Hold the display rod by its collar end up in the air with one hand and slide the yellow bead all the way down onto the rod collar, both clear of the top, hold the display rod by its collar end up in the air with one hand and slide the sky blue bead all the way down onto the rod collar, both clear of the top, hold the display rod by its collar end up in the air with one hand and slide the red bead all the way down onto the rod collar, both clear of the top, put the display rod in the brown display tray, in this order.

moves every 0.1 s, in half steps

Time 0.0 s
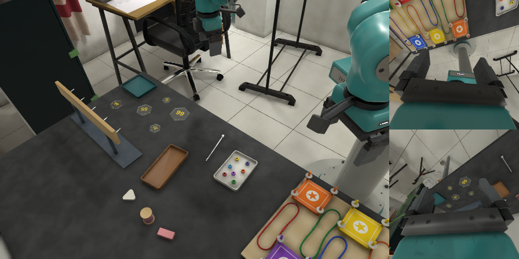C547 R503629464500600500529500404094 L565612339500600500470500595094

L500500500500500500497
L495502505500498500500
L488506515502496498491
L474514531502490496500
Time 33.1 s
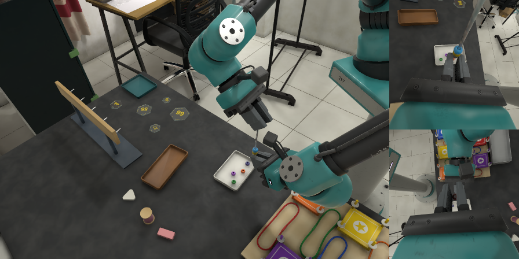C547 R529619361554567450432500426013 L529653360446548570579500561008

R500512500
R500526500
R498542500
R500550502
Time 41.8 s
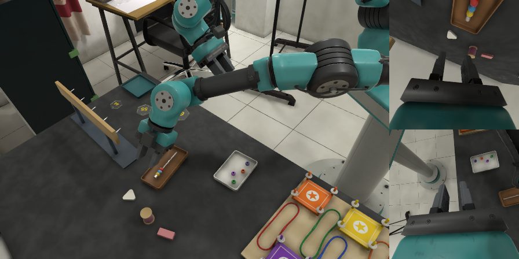C547 R514631426554567450432500426026 L454659367456582464582521447035

done
